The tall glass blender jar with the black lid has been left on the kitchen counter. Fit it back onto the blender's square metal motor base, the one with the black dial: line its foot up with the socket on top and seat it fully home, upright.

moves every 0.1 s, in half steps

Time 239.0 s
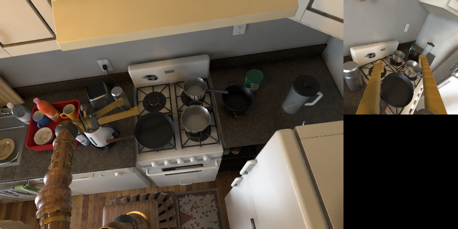C563 R423754393573537557568457440140

hold
R503502503500502503500
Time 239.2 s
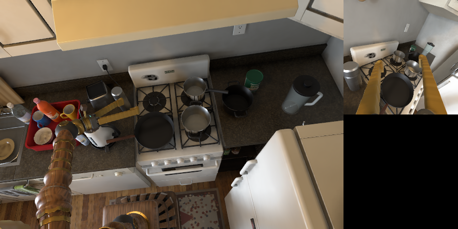C563 R423754393573537557568457440140

R510506507501502507500
R518510513504506513500
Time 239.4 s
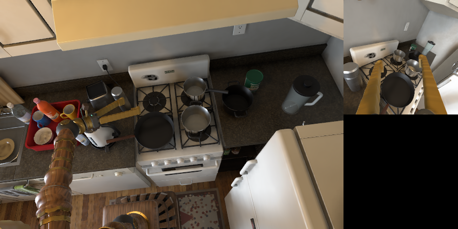C563 R425754394573539557569460439140

R528514520507510518500
R536518526508512526500
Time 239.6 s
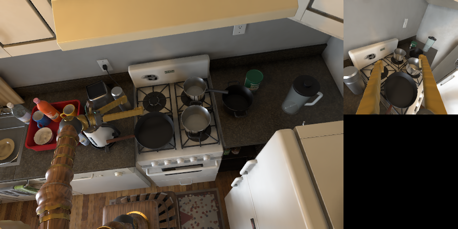C563 R427756396572542555569466436140

R542520529508514528500
R546522530508518531500
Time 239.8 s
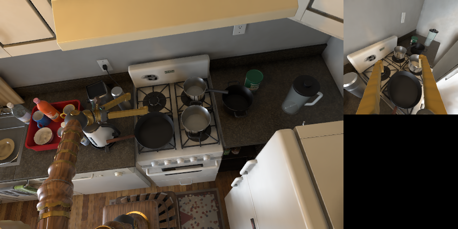C563 R433759400570550552568478430140

R548522529508518531500
R546520525509520530500
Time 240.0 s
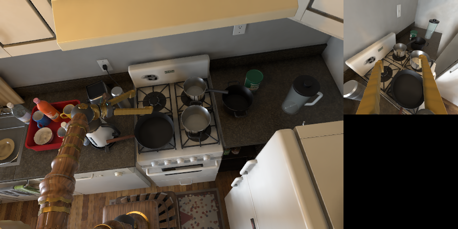C563 R439761403567557548565488425140

R548518521508520528500
R549518519508520528500
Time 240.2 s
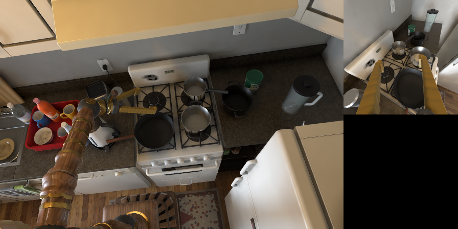C563 R444763405563563545559498419140

R549516519508522528500
R551516515507524527500
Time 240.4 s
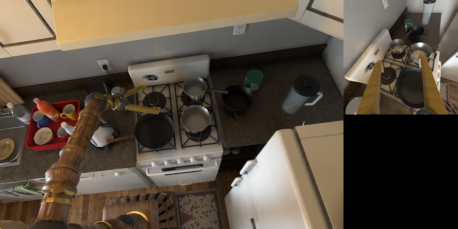C563 R449765407560569541552507415140

R552514514505524526500
R552514511507524524500
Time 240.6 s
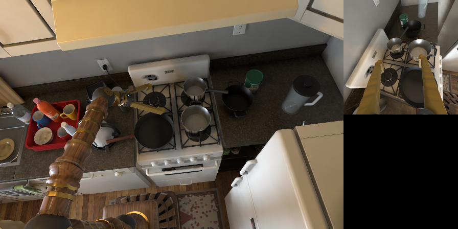C563 R455767408556574538543513411140

R552514508507526524500
R554510507504526524500
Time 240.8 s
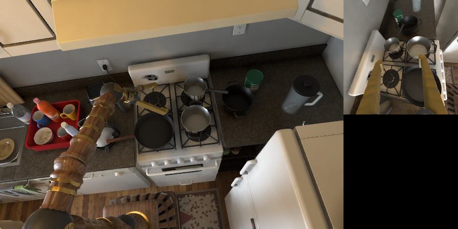C563 R461768409552579534532519407140

R555510505502526523500
R555510502504528521500
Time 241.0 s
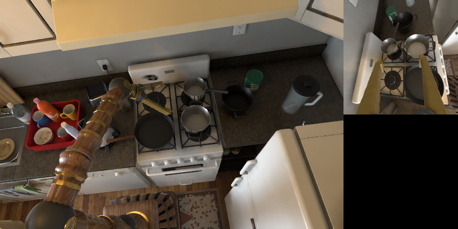C563 R466769409548582531524522405140

R557510501504530521500
R558510500504530521500
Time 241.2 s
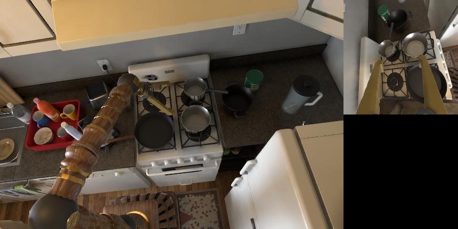C563 R474770409543586526507526404140

R558508500504530518500
R559508501505532517500
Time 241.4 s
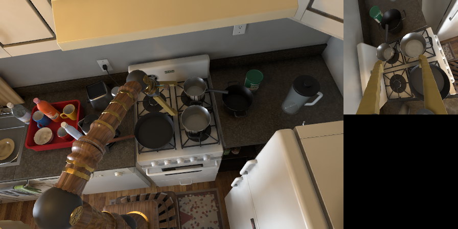C563 R479771409540589524497527404140

R562508501504532516500
R565510501504532516500
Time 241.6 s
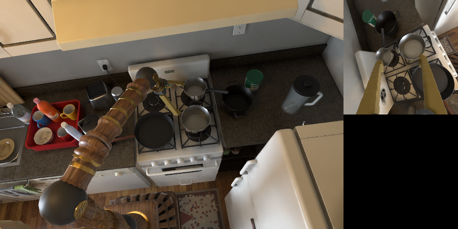C563 R487772410535591520480528406140

R565510501507534513500
R565510501507534510500
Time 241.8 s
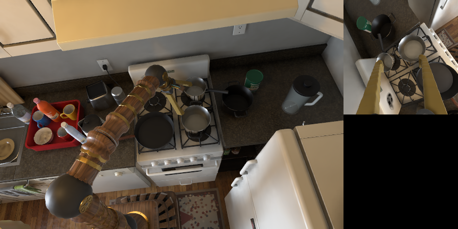C563 R493773409533593519470529409140

R565510501506534509500
R566510502507534507500
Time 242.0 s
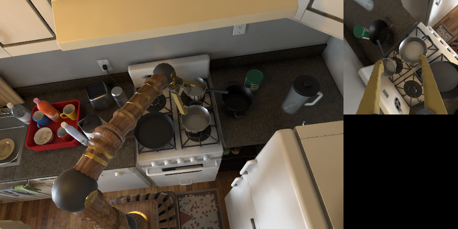C563 R502775410531594516454530416140

R568510501508534506500
R568508501510536504500
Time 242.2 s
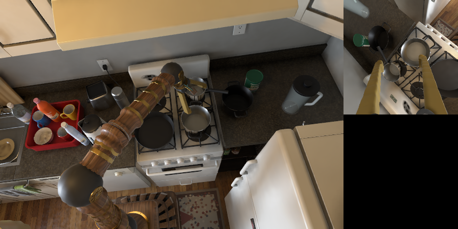C563 R510776410530594516442531424140

R568510501510536504500
R571510501511534503500
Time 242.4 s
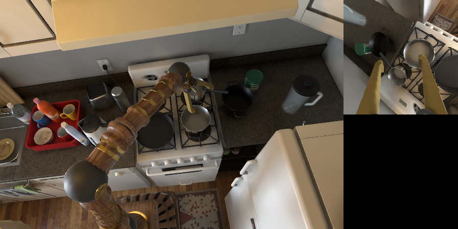C563 R517777410530594515432532434140

R569510503510534502500
R569510500510536502500
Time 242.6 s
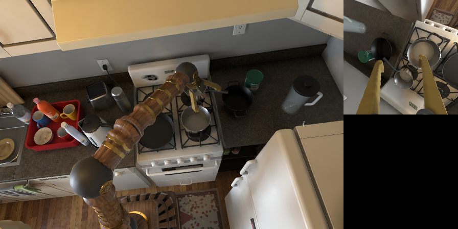C563 R525778410531594515423534445140

R571510501510536502500
R572510503513534502500
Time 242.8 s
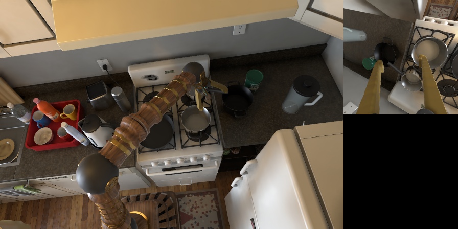C563 R533779410531594515416534458140

R571508501513534502500
R571510501511534500500
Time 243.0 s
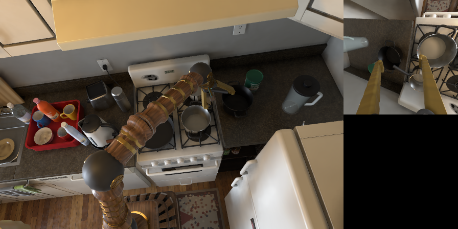C563 R539780410532594515412535468140

R571510501511534500500
R572510503514534500500
